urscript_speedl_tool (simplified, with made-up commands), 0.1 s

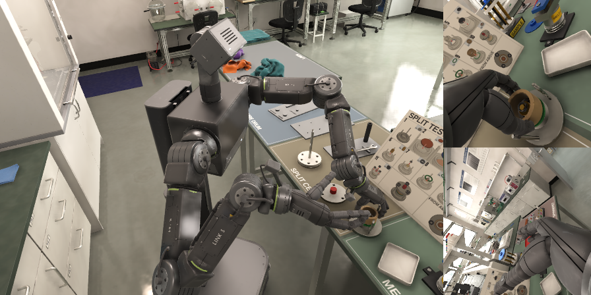R 216 443 404, 91 -5 40, 40 27 -88, 81, tips 13 -10 103, 18 89 104, 3 90 105, -11 90 102, -24 88 86. L 422 781 627, 0 100 0, -98 0 21, 50, tips 13 -8 105, 20 -70 105, 6 -70 105, -9 -36 47, -19 -35 43. Base. Camera 852, -5 60 80, 100 8 0

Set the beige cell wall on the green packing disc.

right: speedl(in_tool([0.000, 0.000, 0.000, 0.00, 0.00, 0.00]), a=5)
right: rq_move(0)
right: set_thumb([0.000, 0.000, 0.000])
right: set_index([0.000, 0.000, 0.000])
right: set_middle([0.000, 0.000, 0.000])
right: set_ring([0.000, 0.000, 0.000])
right: set_little([0.000, 0.000, 0.000])
left: speedl(in_tool([0.001, 0.003, 0.019, 0.00, 0.00, 0.00]), a=5)
left: rq_move(144)
left: set_thumb([0.000, 0.000, 0.000])
left: set_index([0.000, 0.000, 0.000])
left: set_middle([0.000, 0.000, 0.000])
left: set_ring([0.000, 0.000, 0.000])
left: set_little([0.000, 0.000, 0.000])
set_base([0.000, 0.000, 0.00])
